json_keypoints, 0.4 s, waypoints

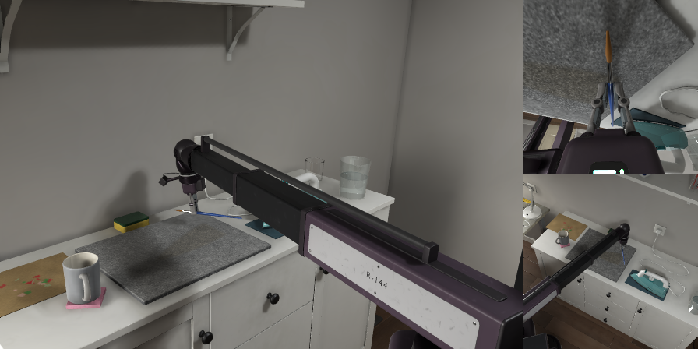R 542 -843 64, -12 2 -99, -19 -98 0, 8. Camera 367 547 660, -2 -95 -32, -100 1 3
{"arm": {"points": [556.2, -845.2, 183.3, 544.4, -829.4, 64.1, 539.2, -856.4, 64.2]}}

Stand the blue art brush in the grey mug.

{"arm": {"points": [567.2, -738.3, 189.1, 579.8, -683.2, 82.8, 574.8, -700.9, 74.9]}}
